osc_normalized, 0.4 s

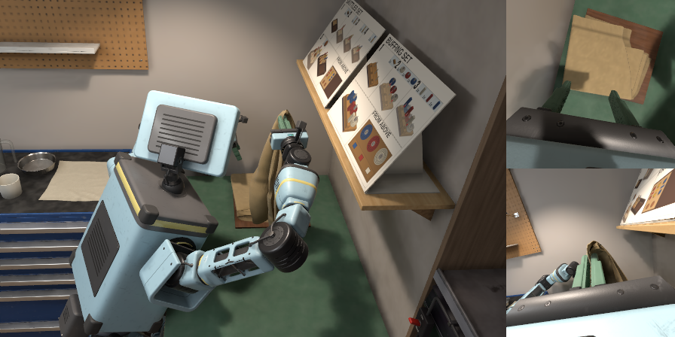R 507 -5 566, 29 94 17, 95 -30 0, 5. L 534 372 218, 37 -11 -92, -34 -94 -3, 70. Base. Camera -190 -1099 1241, 40 73 -56, 89 -45 4

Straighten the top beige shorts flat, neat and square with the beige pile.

[0.000, 0.000, 0.000, 0.000, 0.000, 0.000, 1.00, 0.000, 0.000, 0.000, 0.000, 0.000, 0.000, -0.27, 0.000, 0.000, 0.000]
